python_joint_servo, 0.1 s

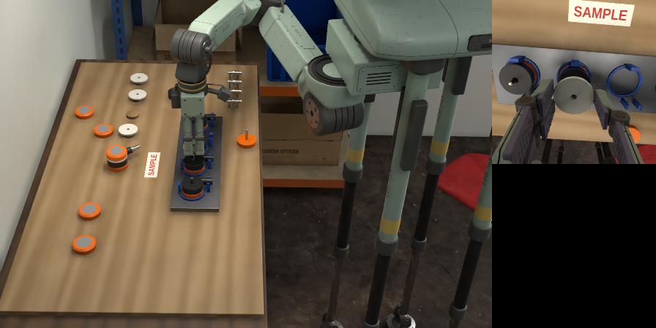R joints 78 106 -67 132 -62 95 -115, 543 -42 911, 0 0 -100, -12 -99 0, 47. Torso joints 575. Base. Camera 718 1360 1932, -17 -77 -61, -98 19 2
arm.servo_j([1.367, 1.857, -1.175, 2.295, -1.091, 1.662, -2.011])
arm.gripper.move(0.047)
torso.move(0.575)
base.move(0.000, 0.000, 0.000)

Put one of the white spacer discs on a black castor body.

arm.servo_j([1.369, 1.859, -1.183, 2.299, -1.095, 1.654, -2.012])
arm.gripper.move(0.044)
